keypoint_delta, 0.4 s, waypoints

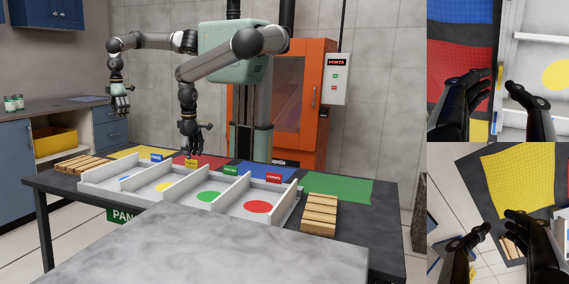R -455 270 1596, 0 100 0, 74 0 -67, 24, tips 0 -22 145, 23 20 147, 0 20 146, -23 20 147. L -84 373 1275, 5 100 8, -43 9 -90, 24, tips 0 22 145, 23 -20 146, 0 -20 147, -23 -19 147. Base. Camera 460, 0 25 97, 100 -1 0

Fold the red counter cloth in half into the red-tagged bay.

R500500500497500503503500497t500500500i500500500m500500500r500500500 L500460500499500496503499504t500500500i500499500m500500500r500500500 B500500500
